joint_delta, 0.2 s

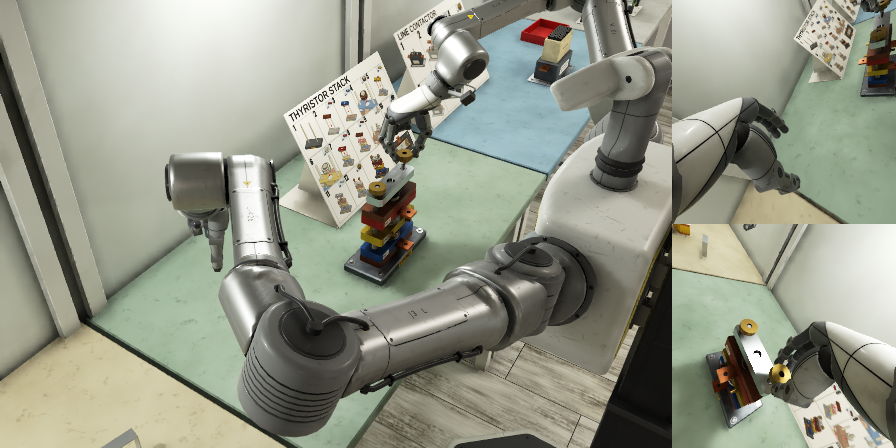R joints 116 80 -107 124 -87 40 -149, 495 -154 243, 0 0 -100, 79 61 0, 25, tips 15 28 134, 28 70 135, 6 70 136, -11 46 60. L joints 91 97 -78 123 106 -52 6, 565 339 285, 0 0 -100, -76 65 0, 69, tips 12 -8 134, 26 -93 136, 7 -93 135, -11 -44 71. Torso joints 657. Base. Camera -81 903 987, 46 -64 -62, -81 -58 0

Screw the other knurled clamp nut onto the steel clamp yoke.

R492497498505482493514485t502544480i494475490m500480491r500500500 L500500500500500500500499t500500500i500500500m500500500r500500500 B500500500
